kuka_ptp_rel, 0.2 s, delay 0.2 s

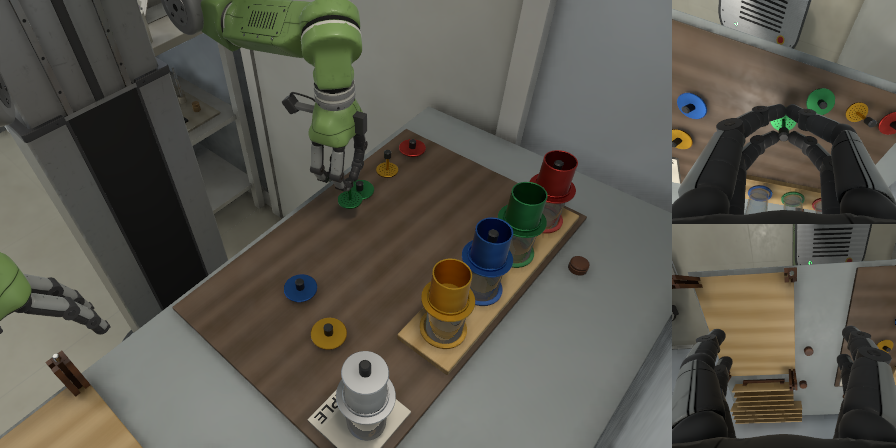R joints 22 -41 66 90 115 154 2, 343 -305 214, 0 0 -100, 0 100 0, 126, tips 18 -74 147, 18 74 147, -18 74 147, -18 -74 147. L joints 1 -36 29 109 134 128 59, 305 202 106, 1 0 -100, -28 96 0, 0, tips 18 9 145, 18 -6 144, -18 -12 146, -18 13 146. Torso joints 847. Base. Camera 786 -260 702, -50 46 -73, 72 70 -5

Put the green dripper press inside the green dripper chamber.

R: PTP_REL {A1 0.04, A2 -0.05, A3 0.00, A4 0.06, A5 0.02, A6 -0.01, A7 -0.03}
L: PTP_REL {A1 2.36, A2 5.26, A3 4.77, A4 -6.97, A5 -4.54, A6 6.08, A7 -6.91}
